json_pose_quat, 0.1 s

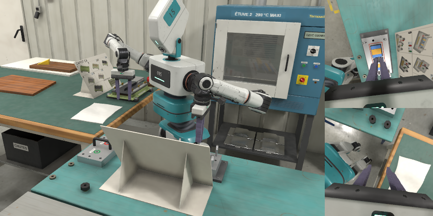R 300 -151 1066, 0 0 -100, 73 -68 0, 57. L 227 459 1050, 0 -1 -100, 82 57 0, 9. Base. Camera 947 1294 1622, -50 -79 -37, -85 53 1
{"right": {"position": [0.300, -0.151, 1.066], "rotation": [0.001, -0.916, -0.400, -0.002], "gripper": 0.057}, "left": {"position": [0.227, 0.459, 1.050], "rotation": [0.005, 0.463, 0.886, -0.004], "gripper": 0.009}, "base": [0.000, 0.000, 0.000]}

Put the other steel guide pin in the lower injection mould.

{"right": {"rotation": [0.000, -0.916, -0.400, -0.002]}, "left": {"position": [0.190, 0.492, 1.040], "rotation": [0.001, 0.459, 0.888, 0.000], "gripper": 0.000}}
